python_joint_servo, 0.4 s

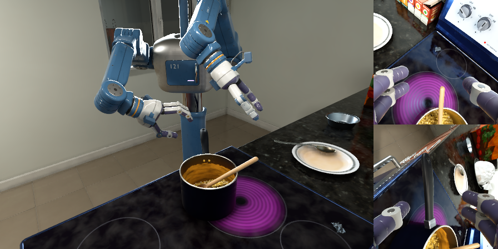R joints 116 -13 51 58 -92 -105, 585 68 182, -43 72 -54, 1 60 80, 67, tips 0 -43 146, 12 42 147, -12 42 147. L joints 143 -12 75 -38 -61 -157, 671 283 273, 24 65 -73, 97 -13 20, 70, tips 0 44 145, 12 -43 146, -12 -43 147. Torso joints 773. Camera 1243 215 501, -89 -17 -42, -17 98 -4
right.servo_j([2.024, -0.227, 0.884, 1.007, -1.607, -1.834])
right.gripper.move(0.067)
right.move_thumb(0.000, -0.043, 0.146)
right.move_index(0.012, 0.042, 0.147)
right.move_middle(-0.012, 0.042, 0.147)
left.servo_j([2.488, -0.218, 1.312, -0.663, -1.072, -2.742])
left.gripper.move(0.070)
left.move_thumb(0.000, 0.044, 0.145)
left.move_index(0.012, -0.043, 0.146)
left.move_middle(-0.012, -0.043, 0.147)
torso.move(0.773)

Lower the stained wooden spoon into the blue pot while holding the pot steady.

finish()
